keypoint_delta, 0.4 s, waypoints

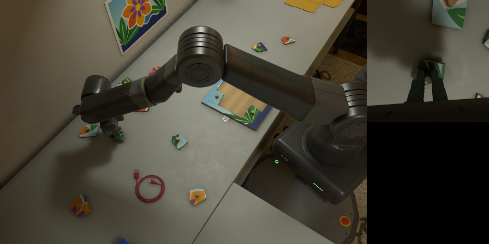R -303 905 571, 0 100 0, -16 0 99, 11. Base. Camera 937, -6 83 55, 100 8 0

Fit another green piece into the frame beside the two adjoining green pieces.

R533459515496499509501499488 B500500500
